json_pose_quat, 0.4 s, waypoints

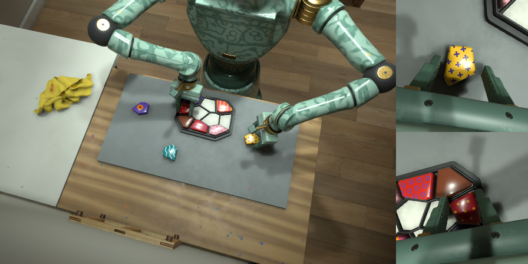R 448 -107 67, 46 -1 -89, -2 -100 0, 42. L 474 179 44, 11 -32 -94, -94 -34 1, 66. Base. Camera 849 97 1097, -30 -12 -95, -28 96 -3
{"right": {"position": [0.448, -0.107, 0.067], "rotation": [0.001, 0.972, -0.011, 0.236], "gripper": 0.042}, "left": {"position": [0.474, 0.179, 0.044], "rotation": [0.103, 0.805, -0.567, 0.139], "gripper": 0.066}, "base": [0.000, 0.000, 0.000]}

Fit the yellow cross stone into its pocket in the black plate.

{"right": {"gripper": 0.057}, "left": {"position": [0.474, 0.179, 0.043], "rotation": [0.104, 0.805, -0.567, 0.140], "gripper": 0.042}}
